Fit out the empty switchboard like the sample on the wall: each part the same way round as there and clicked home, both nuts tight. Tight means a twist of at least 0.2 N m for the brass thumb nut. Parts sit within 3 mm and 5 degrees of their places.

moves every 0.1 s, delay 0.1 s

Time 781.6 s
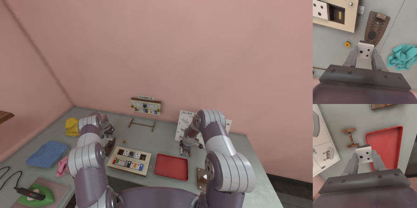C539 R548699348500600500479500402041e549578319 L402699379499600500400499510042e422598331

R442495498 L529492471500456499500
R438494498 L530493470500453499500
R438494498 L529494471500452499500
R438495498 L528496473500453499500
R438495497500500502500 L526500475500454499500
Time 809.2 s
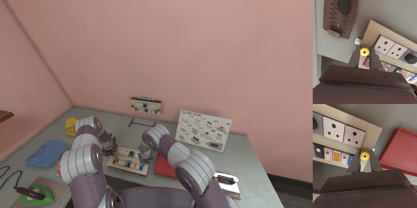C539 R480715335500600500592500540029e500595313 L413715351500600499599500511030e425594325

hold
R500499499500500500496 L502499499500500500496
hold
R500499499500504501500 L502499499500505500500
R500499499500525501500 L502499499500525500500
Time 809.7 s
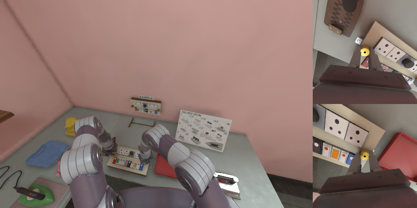C539 R480715335501600500591500541025e500595313 L412715351500600499599500512026e424594325

R501499499500547500500 L502499500500547500500
R501499499500557500500 L502499500500557500500
R501499499500559500496 L502499499500559500500
R501499499500559500500 L502499499500560500496
R501499499500559501500 L502499499500560501500
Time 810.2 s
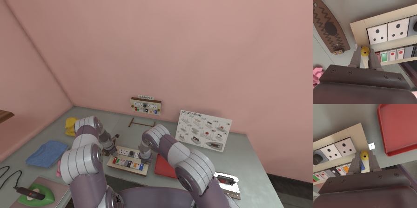C539 R480715335500600500589500454024e500595313 L413715352500600500572500431025e425594325

R501499499500559501500 L502499499500560501500
R501499499500558500500 L502499499500559500500
R501499499500558500500 L502499499500559500500
R501499499500559501500 L502499499500560500500
R501499499500559501500 L502499499500559500500
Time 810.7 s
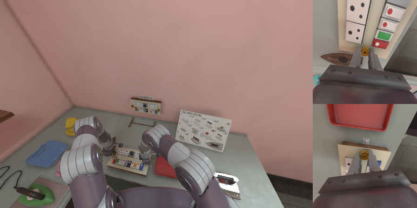C539 R480715335501600500500500400024e500595313 L413715352500600501471501404025e425594325

R501499498500559501500 L502499499500559501500
R501499498500559501500 L502499499500559501500
R501499498499559501500 L502499499499560501500
R501499498499559501500 L502499499499560501500
R501499498499560501500 L502499499500560500500
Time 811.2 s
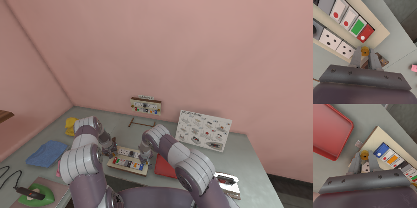C539 R480715335500600500411500454024e501595313 L413715351500600500402500482025e424594325

R501499498500559501500 L502499499500560500500
R501499498500559501500 L502499499500560501500
R501499498500559501500 L502499499500559501500
R501499498500559501500 L502499499500559500500
R500499498500558501500 L502499499500559500500
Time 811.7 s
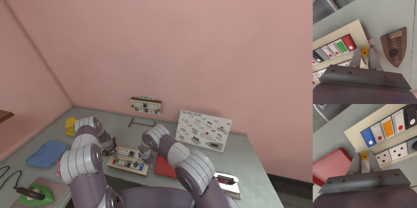C539 R480715335501600500419500558024e500595313 L412715351500600500439501579025e424594325

R500499498500559501500 L502499499500560500500
R500499499500559501500 L502499499500559501500
R500499499500559501500 L502499499500559501500
R500499499500559501500 L502499499500560500500
R500499499500555501500 L502499499500556500500
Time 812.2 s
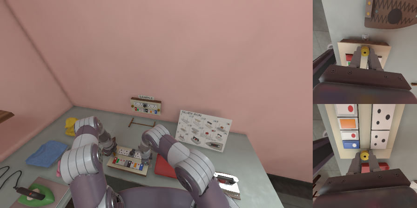C539 R480715335501600500514500599024e500595313 L412715351500600500543501591025e424594325

R500499499501535501500 L502499499500535500500
L502499499500513500500
hold
hold
R500499499500500501510 L502499499500500500510
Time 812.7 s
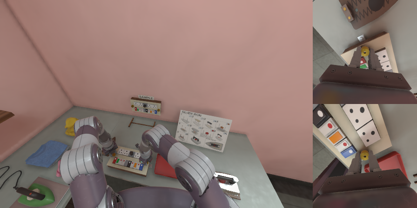C539 R480715335500600500554500584024e500595313 L412715351500600500576500565025e424594325

R500499499500500501509 L502499499500500500509
hold
hold
hold
hold
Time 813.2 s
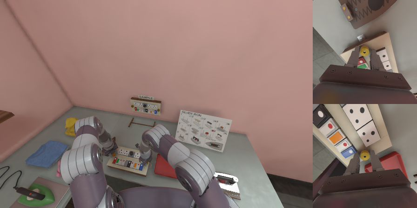C539 R480715335500600500554500584033e500595313 L412715351500600500576500565034e424594325

R501499499500487500500 L501498499500487500500
R502498499500464500500 L501497499500464500500
R501498499500447500500 L501497499500447500500
R501498499501442500500 L501498499500442500500
R501499499501441500500 L501499499500441499500
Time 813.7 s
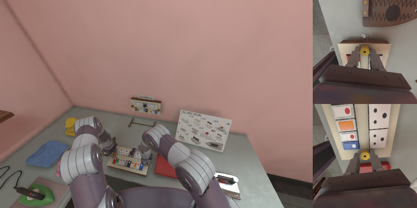C539 R480715335500600500500500600033e500595313 L412715351500600499529501596034e424594325

R501499499500441499500 L501499499500442499500
R501499499500441499500 L501499499500441500500
R501499499500441500500 L501499499500441500500
R501499499500441500500 L501498499500441500500
R501499499500440500500 L501498499500441500500
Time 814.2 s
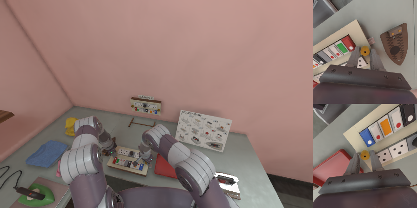C539 R480715335500600500411500545033e500595313 L413715351501600500428501570034e424594325

R501499499500442500500 L501499499500442500500
R501499499500441500500 L501499499501441499500
R501499499500441500500 L501499499501440499500
R501499499501441500500 L501499499500441500500
R501500499501441500500 L501499499500442500500
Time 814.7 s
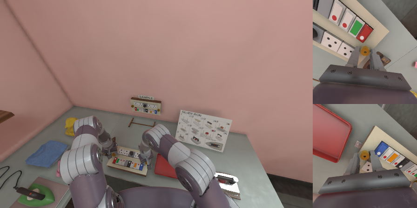C539 R480715335500600499419499442033e500595313 L413715351500600500405501468034e424593325

R501499499500441499500 L501499499500441499500
R500499500500442499500 L501499499501441499500
R500499499500442500500 L501499499501442500500
R501499499500442500500 L501498499500442500500
R502499499501441500500 L501498500500441499500
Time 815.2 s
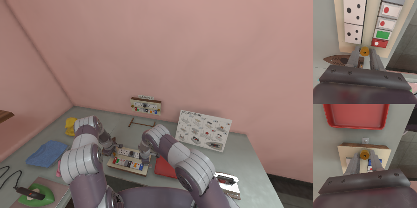C539 R480715335500600499515499401033e500595313 L413715351500600501485501401034e424593325

R501500499501441500500 L501499500500441499500
R501500499500441500500 L500499499500441500500
R501499499500441500500 L500499499500441500500
R501499499501441500500 L501499499501442500500
R501499499501441500500 L501499499501441500500
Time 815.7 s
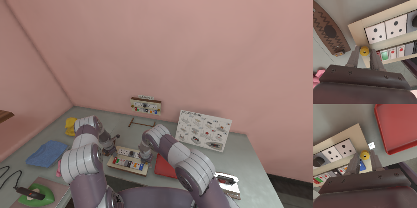C539 R480715335500600500595500468033e500595313 L412715351500600500581500442034e424593326

R501500499500441500500 L501500499500441500500
R501501499500455500496 L501500499500455500496
R501501499500478500500 L501500499500478500500
R501499499500494500496 L501499499500494500496
hold
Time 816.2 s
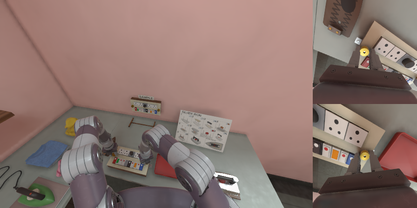C539 R480715335500600500591500541026e500595313 L412715351500600499599500512026e424594326

R500499499501500500496 L502499499500500500496
hold
R500499499500514501500 L502499499500514500500
R500499499500537501500 L502499499500537500500
R501499499500553500500 L502499500500553500500
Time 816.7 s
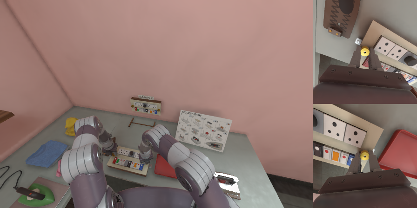C539 R480715335500600500596500527025e500595313 L412715351499600499600501498026e424594326

R501499499500558500500 L502499500500559500500
R501499499500559501496 L502499499500560500496
R501499499500559501500 L502499499500560500500
R501499499500558501500 L502499499500559500500
R501499499500559501500 L502499499500560500500
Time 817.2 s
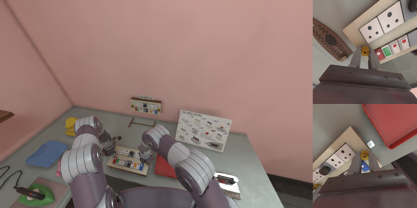C539 R480715335501600500569500428024e500595313 L413715351500600500546500411025e424594326

R501499499500559501500 L502499499500560501500
R501499499500559501500 L502499499500560501500
R501499499500559501500 L502499499500560500500
R501499499500559501500 L502499499500560500500
R501499498499559501500 L502499499500560500500
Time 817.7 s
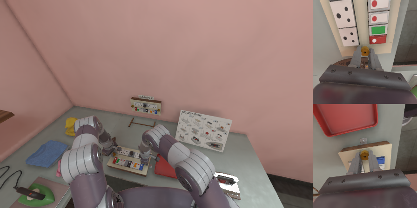C539 R480716335500600500468500405024e501595313 L412715351500600501442500419025e424594326

R501499498499559501500 L502499499500560501500
R501499498499559501500 L502499499500560501500
R501499498499559501500 L502499499500559501500
R501499498500560501500 L502499499499560501500
R501499498500560501500 L502499499499560501500
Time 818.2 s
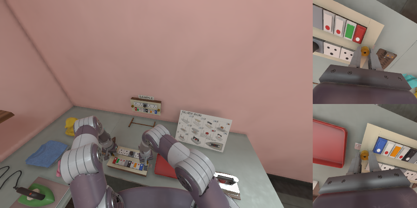C539 R480716335500600500401500486024e500595313 L413715351501600500401501515025e424594325

R501499498499558501500 L502499499500559500500
R501499498499559501500 L502499499500560500500
R500499498500560501500 L502499499500560500500
R500499498500558501500 L502499499500559500500
R500499498500559501500 L502499499500560501500
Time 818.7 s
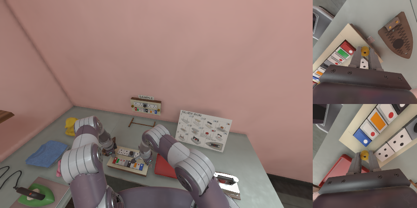C539 R480716335500600500442500581024e500595313 L412715351501600499468501595025e424594325

R500499498500559501500 L502499499500560501500
R500499499500559501500 L502499499500560500500
R500499499500559501500 L502499499500559500500
R500499499500546501500 L502499499500546500500
R500499499500522501500 L502499499500523500500
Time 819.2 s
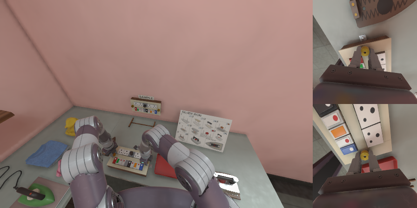C539 R480716335501600500544500590024e500595313 L412715351500600500568501573025e424594326

hold
hold
R500499499500500501510 L502499499500500500510
R500499499500500501509 L502499499500500500509
hold
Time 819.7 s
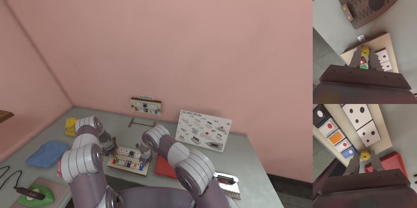C539 R480716335500600500554500584034e500595313 L413715351500600500576501565035e424594326

hold
R501499499500496500500 L500498499500496500500
R501498499500476500500 L500497499500476500500
R501497499501453500500 L501497499500454500500
R501498499501443500500 L501498499500443500500
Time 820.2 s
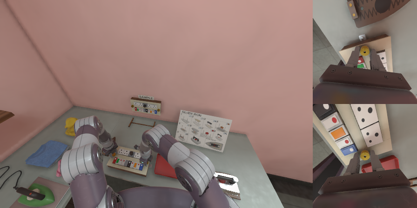C539 R480715335500600500532500595033e500595313 L412715351500600499558501581034e424594326

R501499499500441500500 L501498499501441500500
R501499499500441499500 L501499499501441500500
R500499499500441500500 L501499499500441499500
R500499499500441500500 L501499499500441499500
R501499499500442500500 L501499500500441500500
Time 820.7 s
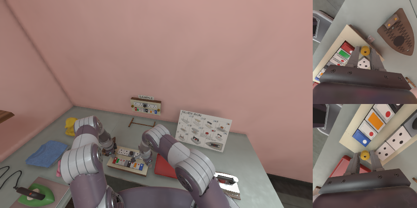C539 R480715335500600500430500572033e500595313 L413715351501600500455501589034e424594325

R501499499501441500500 L501499500500441500500
R501499499501440500500 L501498499500441499500
R501499499500441500500 L501498499501441499500
R501499499500441499500 L501499499500441500500
R501499500500441499500 L501499499500442500500
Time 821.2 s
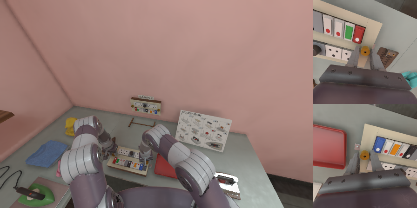C539 R480715335500600500404500471033e500595313 L413715352501600500400501500034e424593325

R501500499500441500500 L501499499500442500500
R501500499500441500500 L501499499500440499500
R501499499501441500500 L501499499501440499500
R501499499501441500500 L500499499501441500500
R501499499500441500500 L501499499500441500500
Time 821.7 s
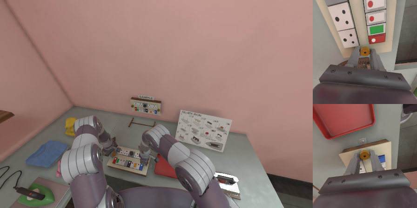C539 R480715335500600500482500402033e500595313 L413715352500600501454501411034e424593326

R501499499500442499500 L501499499500442499500
R501499499501442500500 L501499499500442499500
R501499499501441500500 L501499499500441500500
R501499499500441500500 L501498499500441500500
R501499499500441500500 L501498499501441500500
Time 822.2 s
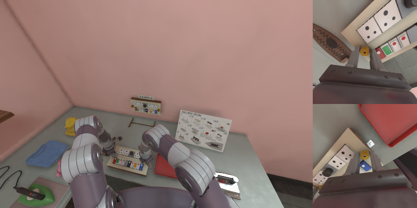C539 R480715335500600500580500440033e500595313 L413715352500600500558500419034e424593326

R501500499501442500500 L501499499501442500500
R501500499501441500500 L501500499500441500500
R501501499500445500496 L501501499500445500496
R501501499500465500500 L501500499500465500500
R501500499500487500496 L501499499500487500496
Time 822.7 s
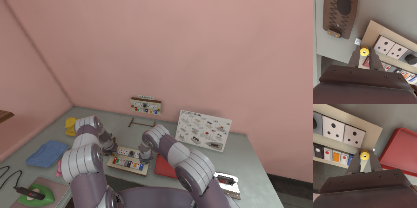C539 R480716335500600500593500537029e500595313 L413715351499600500600501508030e424594326

hold
R500499499500501500496 L502499499500500500496
hold
R500499499501504500500 L502499499500505500500
R500499499501524501500 L502499499500525500500
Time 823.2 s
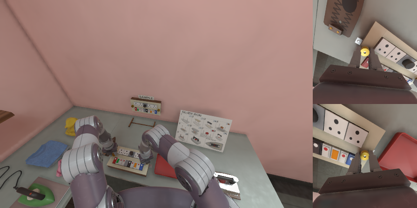C539 R480716335501600500592499539025e500595313 L412715351499600499599501510026e424594326

R501499499500546501500 L502499499500547500500
R501499499499557501506 L502499500500557500500
R501499499500559501500 L502499499500559500496
R501499499500559500500 L502499499500559500500
R501499499500559500500 L502499499500561500500
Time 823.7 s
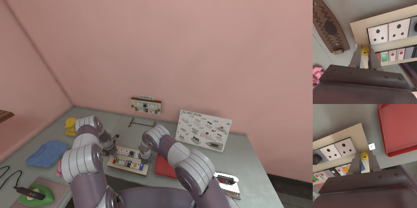C539 R480716335500600500589500455024e500595313 L413715351499600500573500432025e424594326

R501499499500559501500 L502499499500561500500
R501499499500559501500 L502499499500560500500
R501499499500560501500 L502499499500560501500
R501499499500558501500 L502499499500559501500
R501499499500558501500 L502499499500559500500
